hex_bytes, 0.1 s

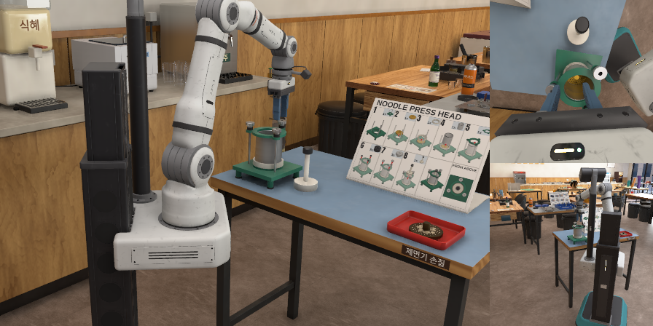R 129 433 1804, 0 100 -1, -48 -1 -88, 44. Base. Camera 656, 1 32 95, 100 -3 0

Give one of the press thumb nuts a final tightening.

8027817FB8077FE53D993800800800
